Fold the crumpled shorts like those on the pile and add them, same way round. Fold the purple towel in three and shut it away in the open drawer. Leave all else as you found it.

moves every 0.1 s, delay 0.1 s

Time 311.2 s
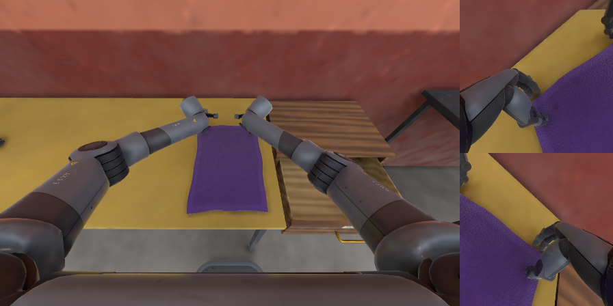C553 R524653406500600500499500600050t517513624i527580625m506580625r484580621e560590300 L467653406500600500500500400050t517487624i527420625m506420625r484420621e425583303 E500553

R499504499 L500505497
hold
R501501500
hold
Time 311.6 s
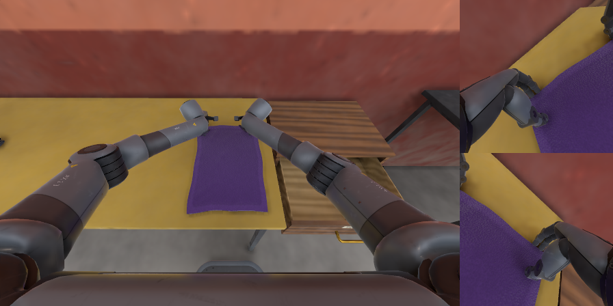C553 R523655406500600500499500600050t517513624i527580625m506580625r484580621e559591300 L467655405500600501501501400050t517487624i527420625m506420625r484420621e425584303 E500553

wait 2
R500501500 L500501500
R500502500 L500502500
R500502500 L500503499
R500503500 L500503499
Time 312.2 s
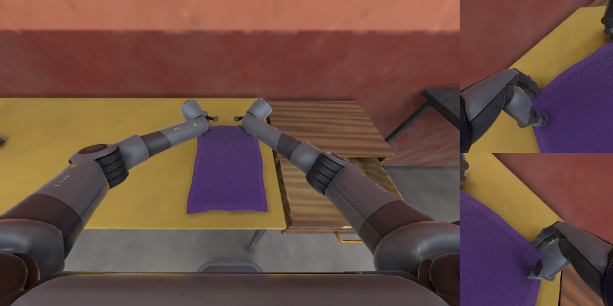C553 R523655406500600500499500600050t517513624i527580625m506580625r484580621e559591300 L467655405500600501501501400050t517487624i527420625m506420625r484420621e425584303 E500553

Rm500501500 L500503500
L500503500
R500503500 L500503500
L500503500
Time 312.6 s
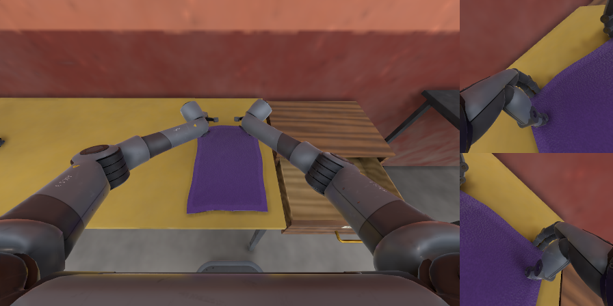C553 R523656407500600500499500600050t517513624i527580625m506580625r484580621e558591300 L467656405500600501501501400050t517487624i527420625m506420625r484420621e426585303 E500553

R500503500m500501500
R500504500500500500500t500503500i500497500m500498500r500497500 L500504501t500498500i500502500m500502500r500503500
Rt501508500i500496500r501494500 Lt501493499i500504499r501507500
Rt501517498i499491499m500495499 L500503500t501484498i499509499m500504500
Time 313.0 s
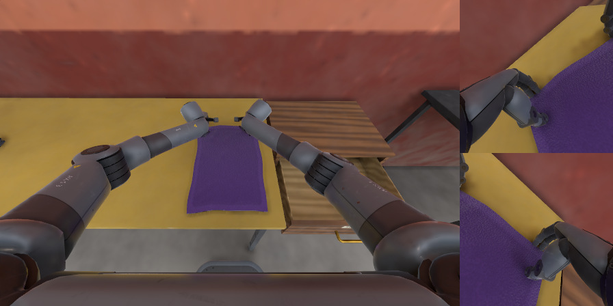C553 R523656407500600501499499600048t516514624i526579625m506579624r485579621e558591301 L467656405500600501501501400049t517486624i526421625m506421625r485421621e426585303 E500553

Rt502523495i499488498m500493498r500495500 Lt501479496i499511498m500506499r500505500
Ri499489498m500493499r500495500 Lt501482496i499511498m500507498r500504500
Rt501508498i500494499m500495500r501494500 L499504500t501491498m500507499r501506500
R500503499t500498502i500498501m500497501r501494500 Lt500500501i500503500r501506500
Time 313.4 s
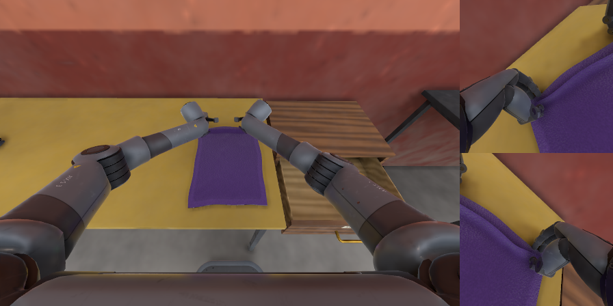C553 R523656407500600500499500600017t518535620i525567623m506572623r485572621e558591300 L467657405500600501501501400019t518466620i525433623m506428623r485428621e426585303 E500553

R500503499t499495503i500501501 Lt499505502i500500501m500502501r500505500
Rt499494502m500498501r500496500 Lt499505502i500499501m500501501r500504500
R501504500r500496500 L500504500t500505502r500503500
R501505500 Li500499501r500503500
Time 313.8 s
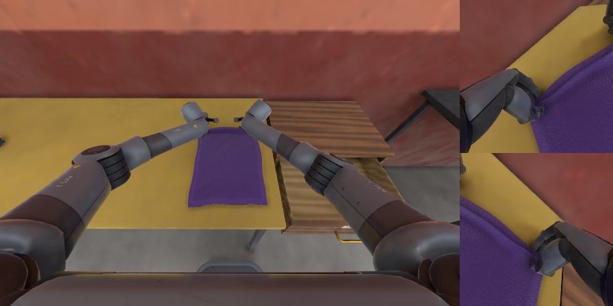C553 R523656407500600501499499600019t518532622i525567624m506569624r486566621e558591300 L467657405500600501501501400019t517468622i525434624m506431624r486435621e426585303 E500553

Rt499495502i500501501 Lt500504501m500501501
hold
Rt500494502i500502501m500501501r500502500 Lt499505501i500498501m500499501r500498500
R501505499t500492501i500504500m500503500r499506500 Lt499507501i500496500m500497500r499494500
Rt500491501i500505500m500504500r499509500 L499504500t499508501i501494500m500496500r499491500
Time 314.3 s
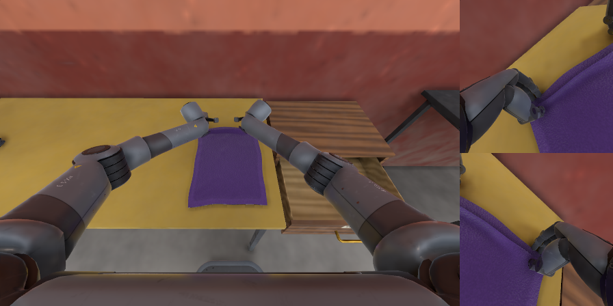C553 R523656407500600501499499600021t517530623i525568624m506568624r486565621e558591301 L467657405500600501501501400022t517471623i525433625m506432624r486436621e426585303 E500553

Rt499491501 Lt500508501m500496500
R501504500t499491501i500504501m500504501 Lt500507501i500495501m500496501
Rt499491501 Lt500506501
R501505500t499491501 Lm500497501
